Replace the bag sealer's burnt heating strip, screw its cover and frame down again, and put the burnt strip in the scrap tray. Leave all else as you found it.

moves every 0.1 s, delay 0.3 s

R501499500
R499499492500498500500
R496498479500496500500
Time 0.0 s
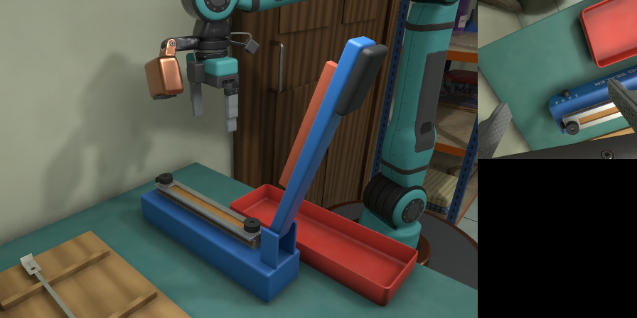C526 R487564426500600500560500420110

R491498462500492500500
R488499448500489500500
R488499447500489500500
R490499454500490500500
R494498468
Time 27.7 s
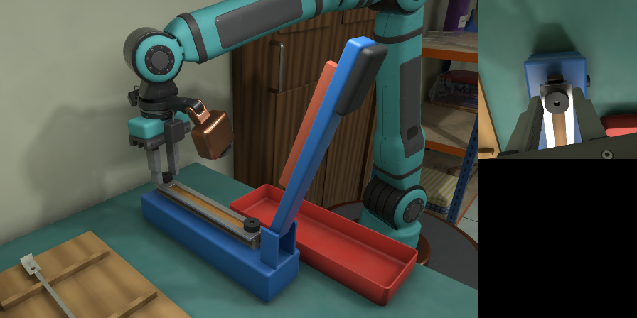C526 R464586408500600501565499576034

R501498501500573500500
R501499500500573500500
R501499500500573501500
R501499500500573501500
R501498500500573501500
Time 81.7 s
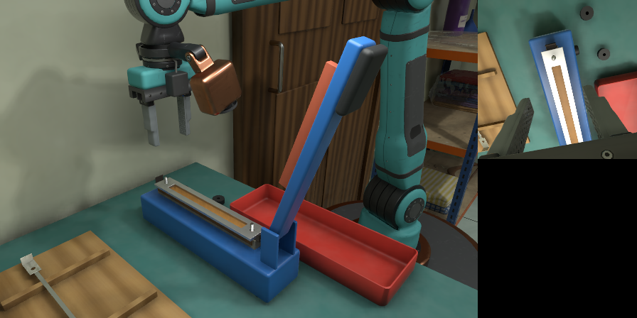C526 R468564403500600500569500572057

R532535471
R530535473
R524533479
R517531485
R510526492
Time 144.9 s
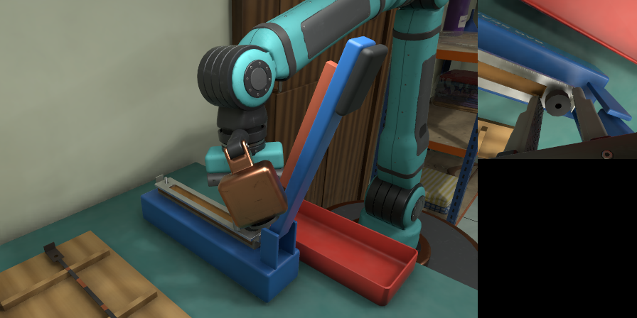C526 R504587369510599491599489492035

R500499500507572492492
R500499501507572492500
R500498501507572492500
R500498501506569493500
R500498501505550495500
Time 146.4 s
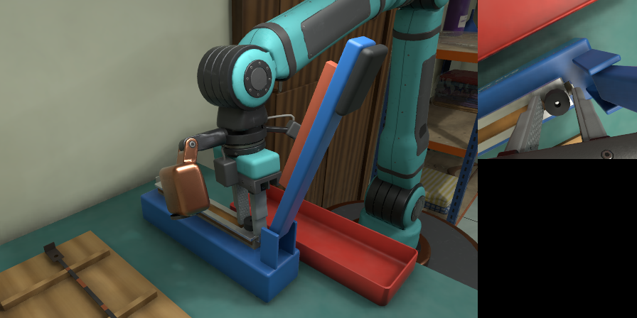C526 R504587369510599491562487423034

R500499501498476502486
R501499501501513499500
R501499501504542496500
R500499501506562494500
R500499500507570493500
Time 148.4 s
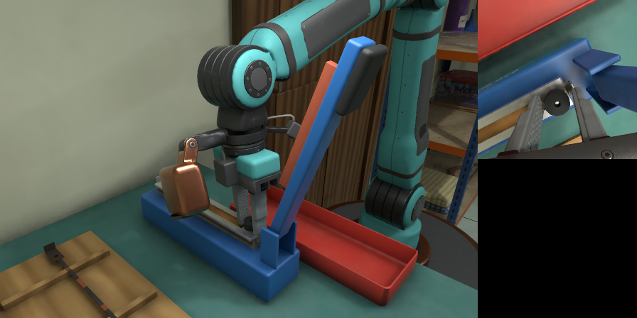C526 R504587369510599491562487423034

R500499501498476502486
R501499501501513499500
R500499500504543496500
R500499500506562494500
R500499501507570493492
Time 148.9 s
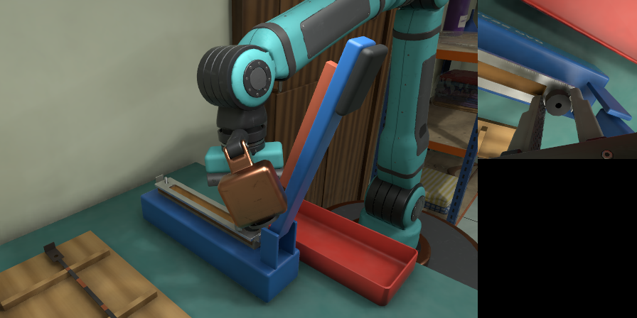C526 R504587369510599490599489492030

R500499501507572492500
R500499501507572492500
R500499501507572492500
R500499501507569493500
R500499501505550495500
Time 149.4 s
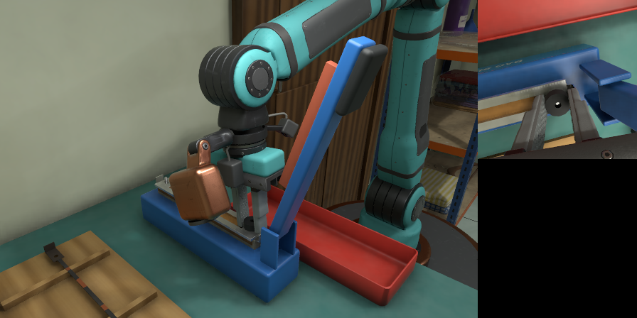C526 R504587369509599490566487426025

hold
R500498501501510499504
hold
hold
hold
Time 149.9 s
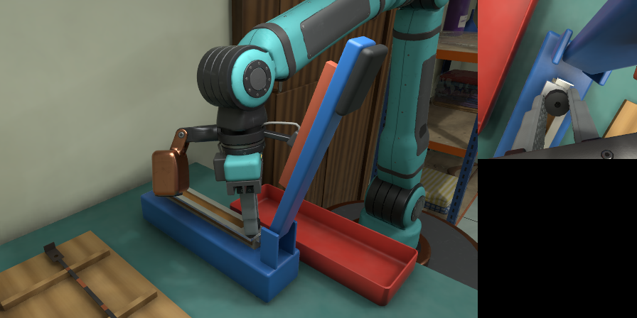C526 R504587369510599490488492401025

hold
hold
R500498501497477503510
R500498501495453505500
R501499501493435506500
R501499500492429507500
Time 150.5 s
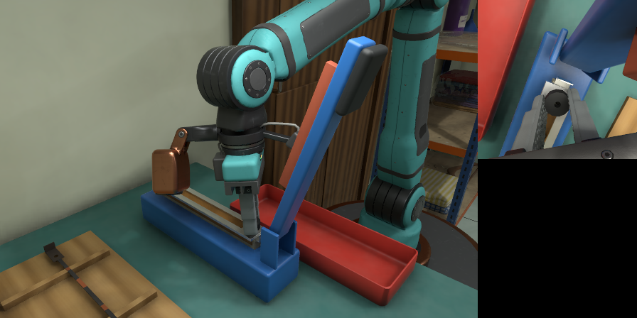C526 R504587369510599491486492401027

R501499500492428507500
R501499501492428507500
R501499501493428507500
R500499501493432506500
R500499501495451504500
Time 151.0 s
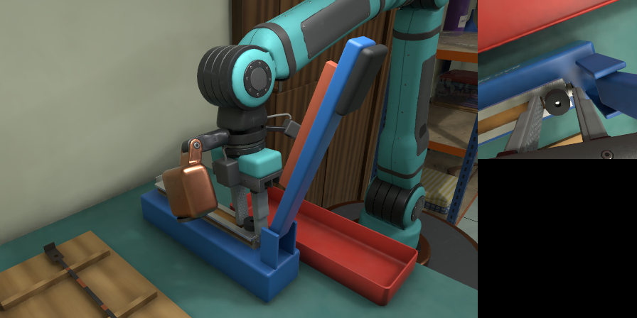C526 R504587369510599490570486430035

R500499501497477502485
R501499501501513499500
R500498501504542496500
R500498500506562494500
R500498500507570493492
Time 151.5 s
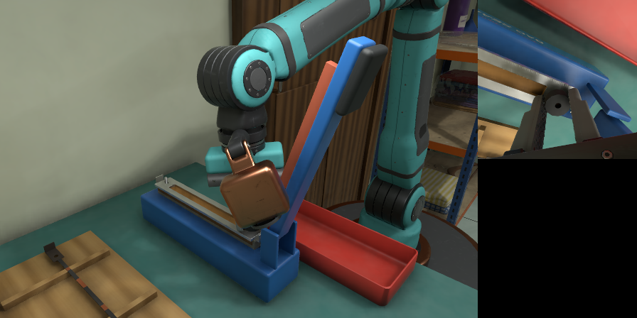C526 R504587369510599490599489494026

R500499501507572493500
R500499501507572492500
R500499501507573492500
R500499501506569493500
R500498501505550495500
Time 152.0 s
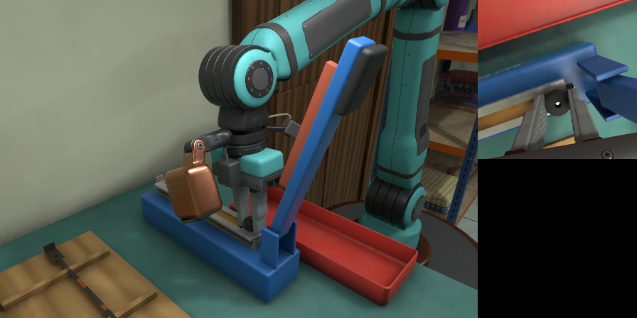C526 R504587369509599491558487419025

R500498501502523498510
R500498501499487501509
R501499501496457504500
R501499500494438506500
R501499500493430507500
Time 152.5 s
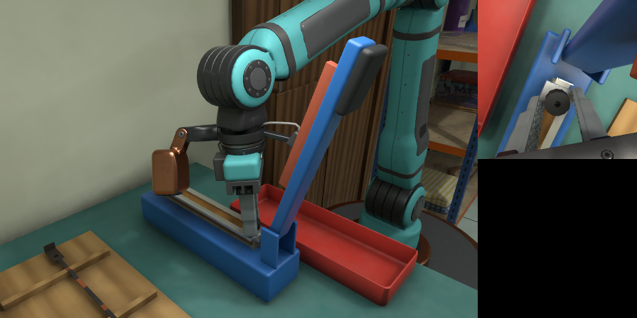C526 R504587369510599490489491401035

R501499501492428507500
R501499501492428507500
R501499501492428507500
R500499501493432506500
R500499501495451505500
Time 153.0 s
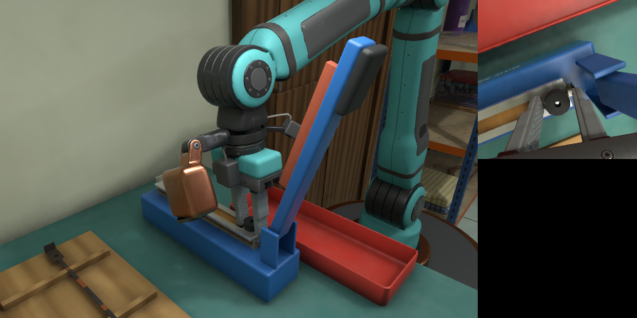C526 R504587369510599491570486430034

R500499501497477502486
R501498501501513499500
R501498501504542496500
R500498500506562494500
R500498500507570492500
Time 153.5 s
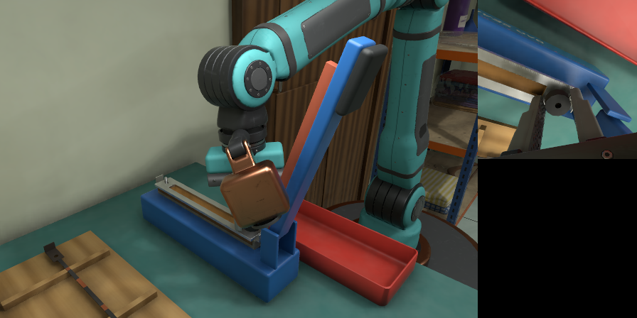C526 R504587369510599490599490494030

R500498501507572492492
R500499501507572492500
R500499501507572493500
R500499501507569493500
R500499501505549495500
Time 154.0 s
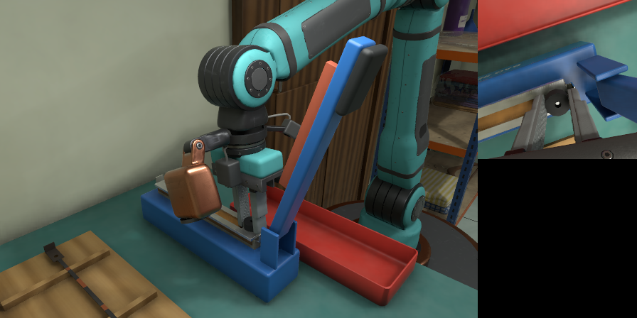C526 R504587369510599491557487419025

R501498501502523498510
R501498501499487502509
R501498501496458504500
R501498501493438506500
R500498501492430506500
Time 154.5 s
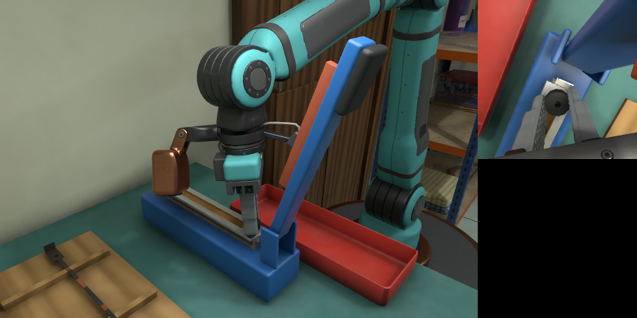C526 R504587369510599490490491401025

R500499501491428507500
R500499500492428507500
R501499500492428507500
R501499500493431506500
R501499501495450504500
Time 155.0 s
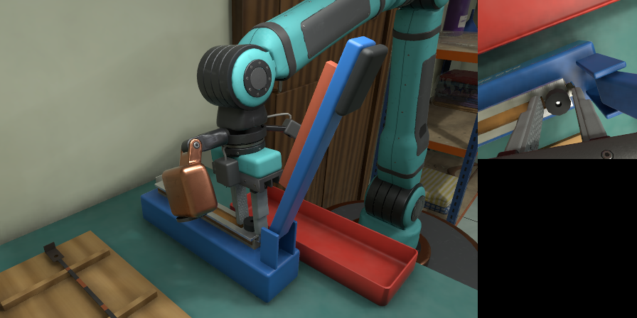C526 R504587369510599491570487430034

R500499501497476502486
R500499501501513499500
R500499501504543496500
R500499501506562494500
R501499501507570493500
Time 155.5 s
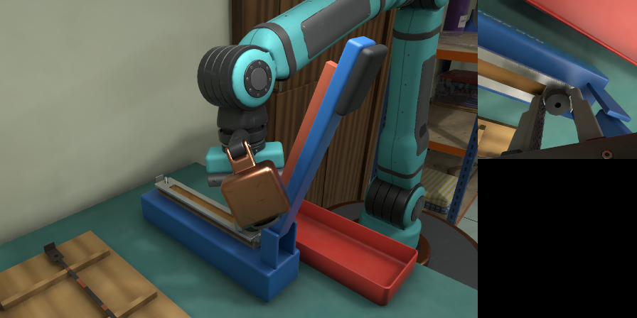C526 R504587369510599491599490494027

R501499501507572492500
R501499501507573492490
R501499501507572493500
R500499501507568494500
R500498501505549496500
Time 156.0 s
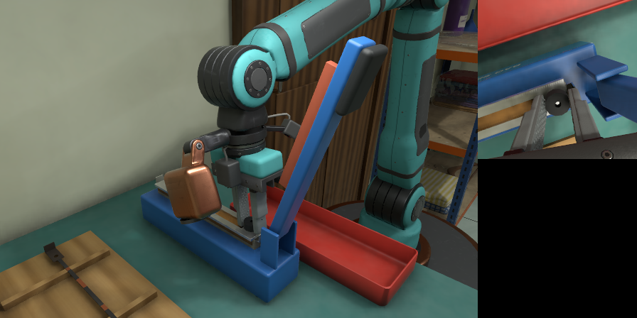C526 R504587369510599491557487419026

R501498501503527498500
hold
R501499501500503500500
hold
hold
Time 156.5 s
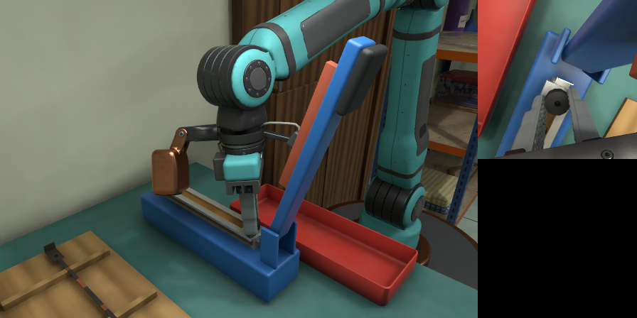C526 R504587369510599491489492401025

R501499501497477502510
R501499501495454504509
R500499501493435506500
R500499500492429507500
R500499500492428507500
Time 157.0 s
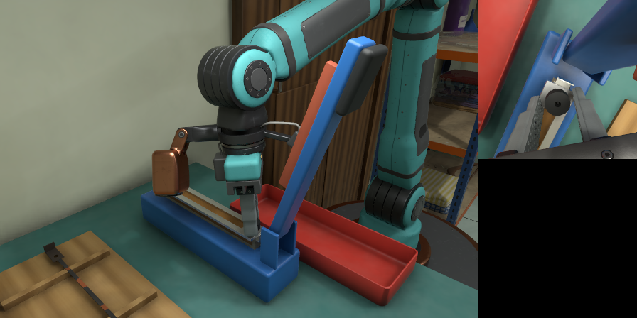C526 R504587369510599491498491400035

R501498501492428507500
R501498501492428507500
R501498501493432507500
R500499501495451505500
R500499500498477502486
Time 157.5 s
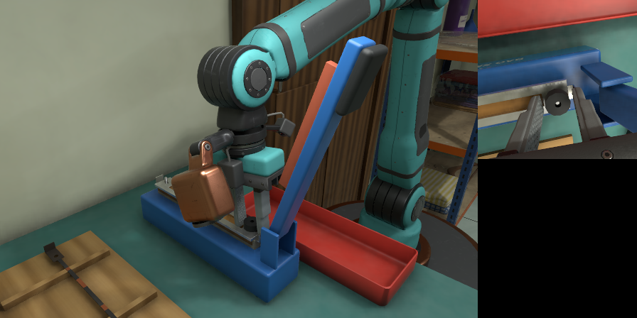C526 R504587369510599491577486438034

R500499500501513498500
R500499500504542495500
R501499501506562494500
R500499501507570493500
R501499501507573493492
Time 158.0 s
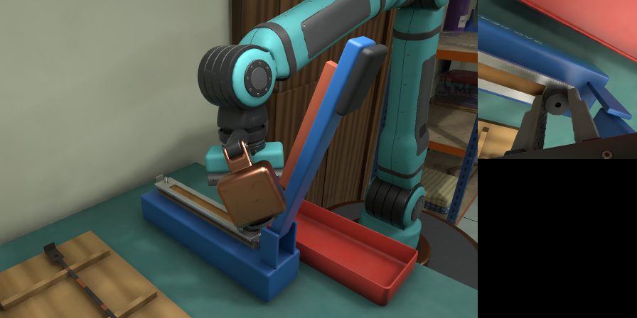C526 R504587369510599490598489485025

R501499501507573493500
R501499501507572492500
R501499501507568492500
R500499501505549495500
R500499501502524498510
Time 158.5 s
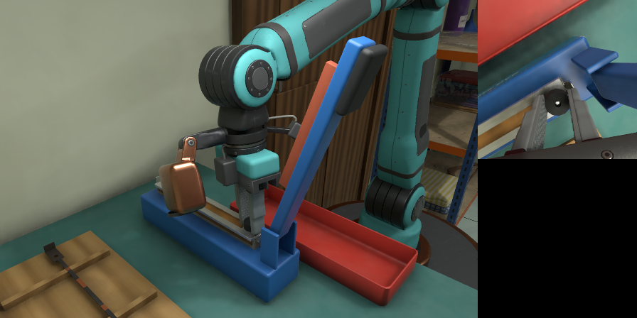C526 R504587369509599490549487414025

R500499501499487502509
R501499501496458504500
R501499500494438506500
R501499500493430507500
R500498501492428507500
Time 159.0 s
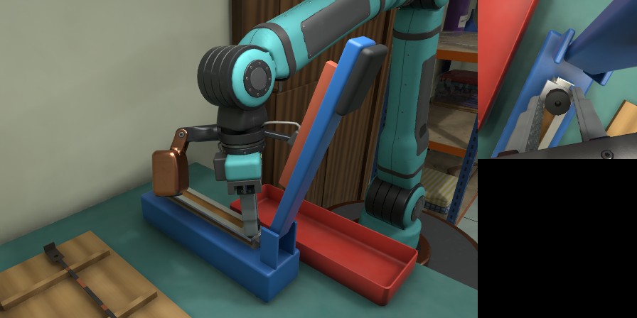C526 R504587369510599490499491400034

R500498501492428507500
R500498501492428507500
R501499501493431506500
R501499501495450504500
R501499501498477502486
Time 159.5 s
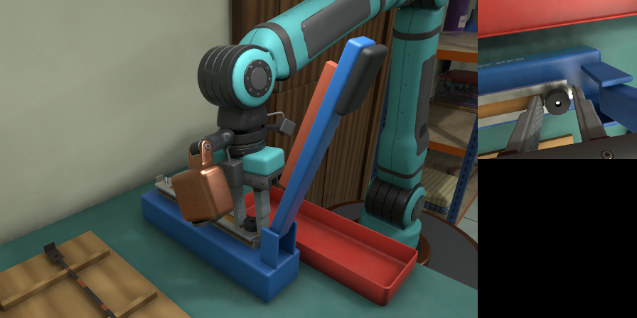C526 R504587369510599490577487438034

R500499500501513499500
R500499500504543496500
R500499500506562494500
R500499501507570493492
R501499501507572492500
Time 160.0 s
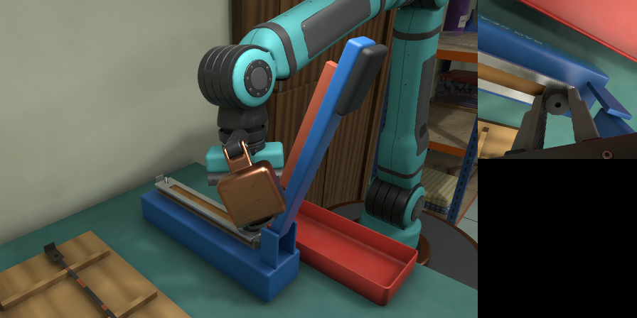C526 R504587369509599490598489485025

R501499501507572492500
R501499501507572492500
R501499501507569493500
R501499501505550495500
R501499501502523498510
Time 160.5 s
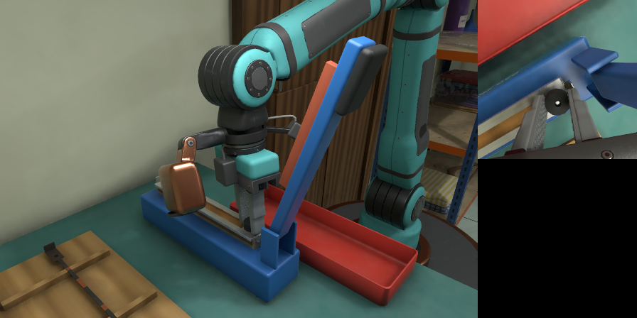C526 R504587369509599491549487414025

R500499501499487501509
R500499501496457504500
R500499500494438506500
R501499500492430507500
R501498501492428507500
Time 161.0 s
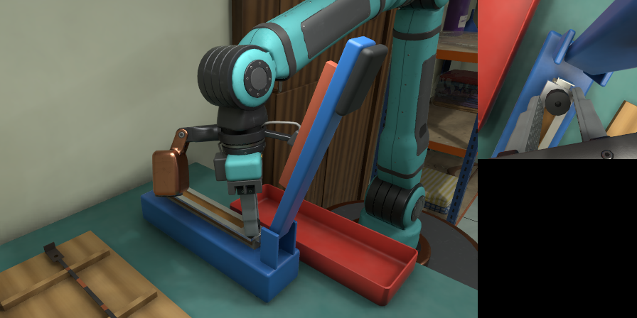C526 R504587369510599491499491400034

R501498501492428507500
R500499501493428507500
R500499501493432506500
R500499501495451504500
R501499501497477502486
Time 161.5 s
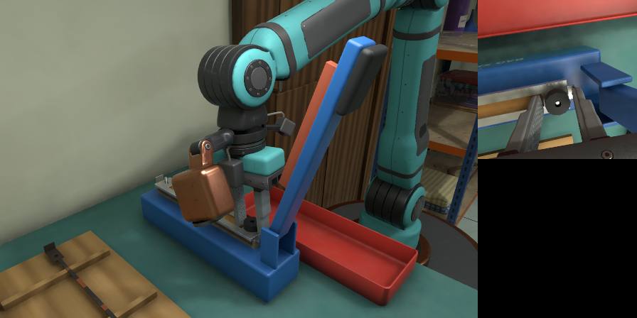C526 R504587369510599490583487446034

R501499500501513499500
R501499500504542496500
R500499500506562494500
R500499501507570493500
R500499501507572492492
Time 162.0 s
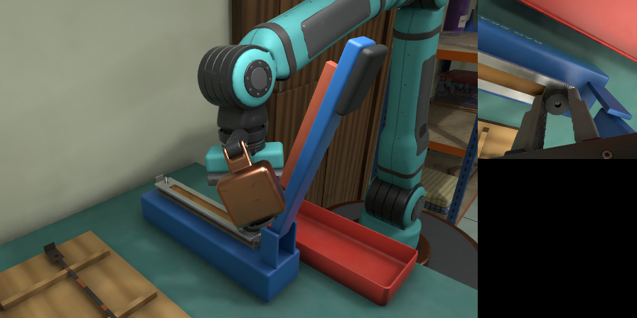C526 R504587369509599490598489484025

R501499501507572492500
R501499501507572492500
R501499501507569493500
R501499501505550495500
hold
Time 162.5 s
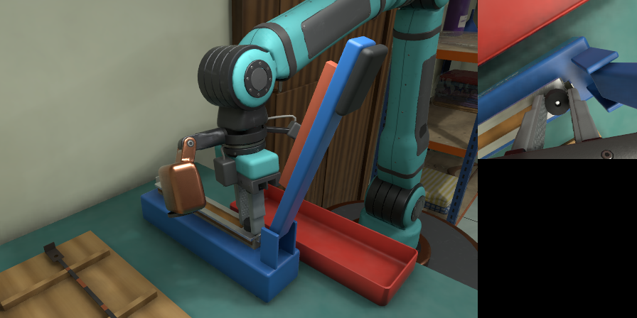C526 R504587369510599491539487409025

R500499501501510499504
hold
hold
hold
hold
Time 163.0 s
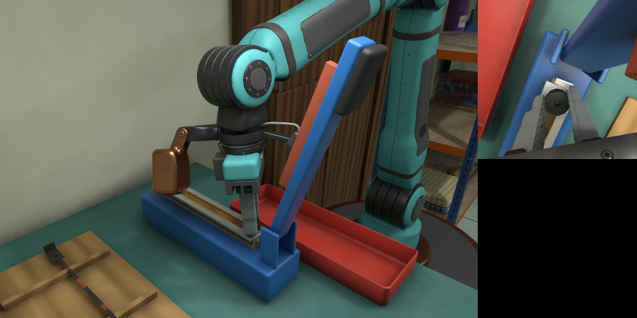C526 R504587369510599491486492401025

hold
R500499500497477503510
R500499500495454505509
R501498501493435506500
R501498501493429507500
R501499501492428507500
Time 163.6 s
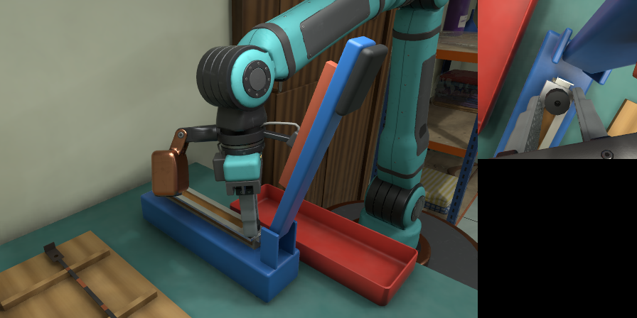C526 R504587369510599491497491400035

R501499501492428507500
R501499501492428507500
R500499501493432506500
R500499501495451504500
R500499500498477502486
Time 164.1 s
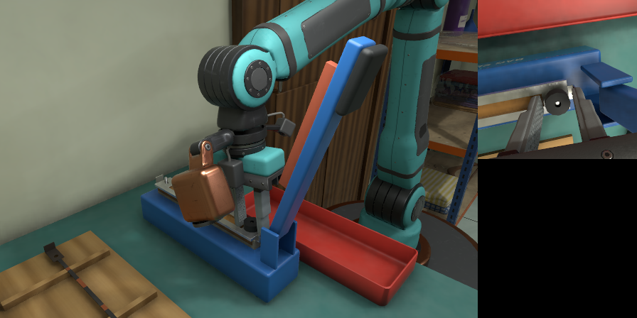C526 R504587369510599491583487446034

R501499500501513499500
R501498500504542496500
R500498501506562494500
R501498501507570493500
R501498501507572492492
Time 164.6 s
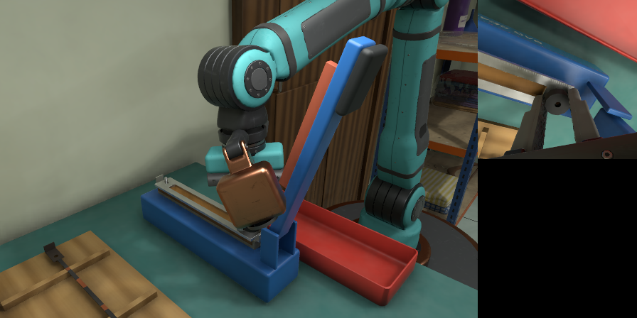C526 R504587369509599491598489484025

R501498501507572492500
R501498501507572492500
R501498501506569493500
R501498501505549495500
R501498501502523498510
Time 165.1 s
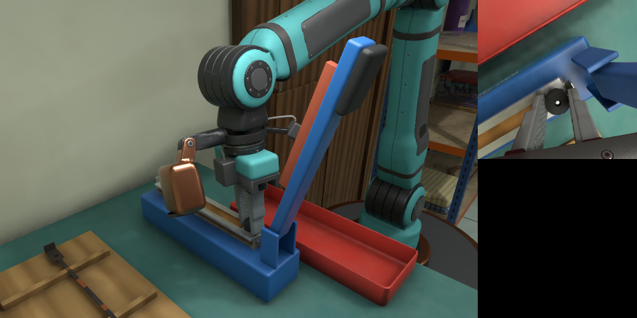C526 R504587369509599491549487414025

R501498501499487501509
R501499501496458504500
R500499500494438506500
R500499500493430507500
R500499501492428507500
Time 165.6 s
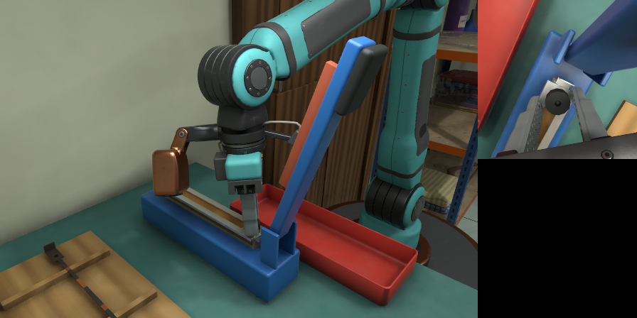C526 R504587369510599490499491400034

R501499501492428507500
R501499501492428506500
R501499501493432506500
R500499501495451505500
R500499501498476502486
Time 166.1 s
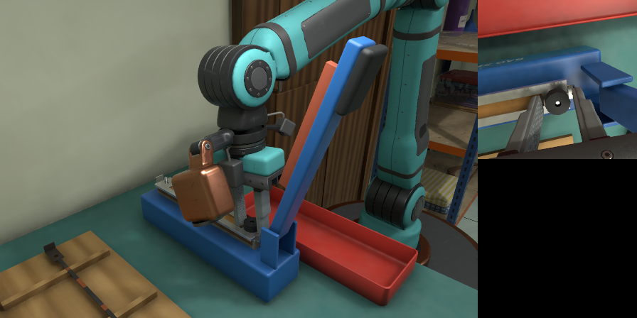C526 R504587369510599490583487446034

R500499500501513499500
R500499500504543496500
R501499500506562494500
R501499500507570493500
R501499501507572492492
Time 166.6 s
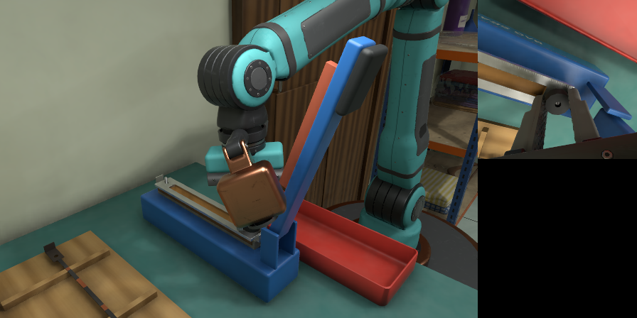C526 R504587369510599490598489485025

R501499501507572492500
R501499501507572492500
R501499501506569493500
R501499501505550495500
R501499501502524498510
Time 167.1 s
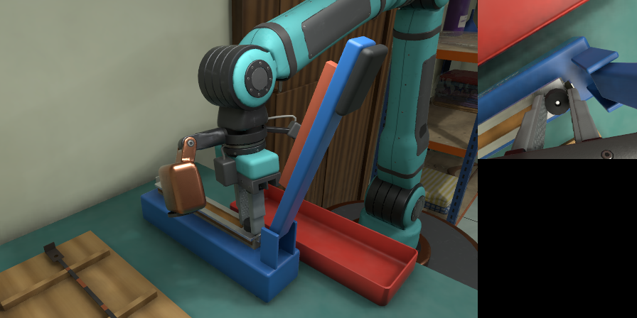C526 R504587369509599491549487414025

R501499501499487501509
R500499500496457504500
R500499500494437506500
R500499500492430507500
R501499501492428507500
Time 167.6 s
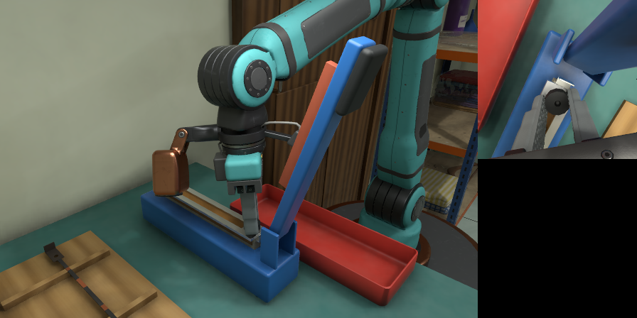C526 R504587369510599490492491401025

R501498501492428506500
R501498501492428506500
R500499501493431506500
R500499501494451505500
R500499501497477502486
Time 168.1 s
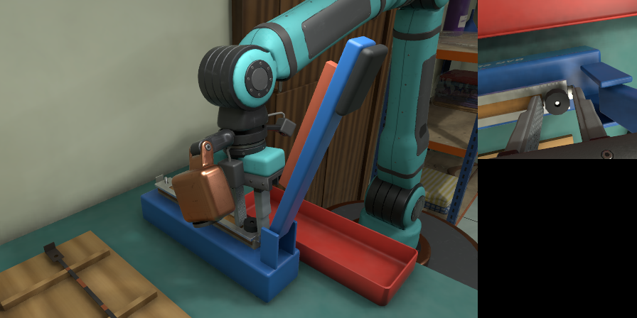C526 R504587369510599491583487446034

R501499501501513499500
R501499501504542496500
R501499500506562494500
R501499500507570493500
R501499500507572492491
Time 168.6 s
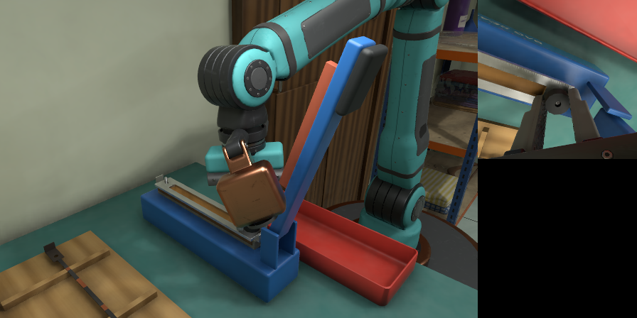C526 R504587369510599490599489490026

R501499501507572492500
R500499501507572493500
R500499501507569494500
R500499501505550496500
hold
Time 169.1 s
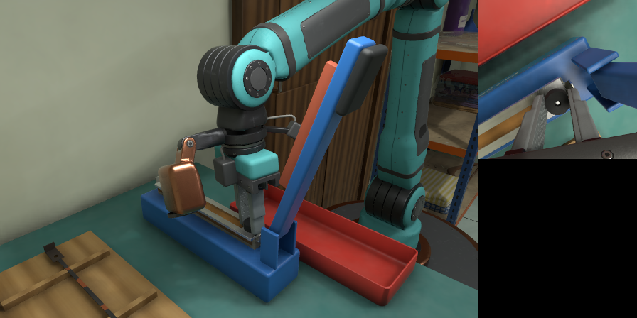C526 R504587369510599491539487409025

R501499500501510499504
hold
hold
hold
hold
